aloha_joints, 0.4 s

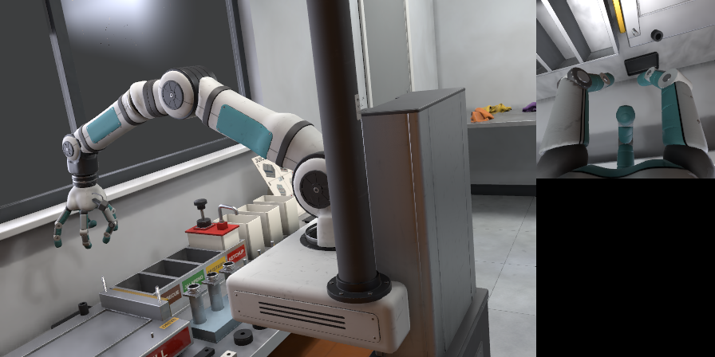R joints 0 52 57 0 60 -22, 802 6 241, 17 0 -99, 91 38 16, 80, tips 0 -40 147, 39 -12 146, 48 66 147, 13 -17 94, -78 -25 147. Torso joints 699. Base. Camera -349 775 616, 57 -80 -21, -82 -55 -14
[-0.007, 0.914, 1.001, -0.001, 1.056, -0.380, 0.51, 0.000, -0.040, 0.147, 0.039, -0.012, 0.146, 0.048, 0.066, 0.147, 0.013, -0.017, 0.094, -0.078, -0.025, 0.147, 0.699, 0.000, 0.000, 0.000]

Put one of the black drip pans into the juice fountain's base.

[-0.023, 0.942, 1.023, -0.001, 0.936, 0.170, 0.50, 0.000, -0.040, 0.147, 0.039, -0.013, 0.147, 0.048, 0.067, 0.147, 0.013, -0.017, 0.094, -0.078, -0.025, 0.147, 0.699, 0.000, 0.000, 0.000]
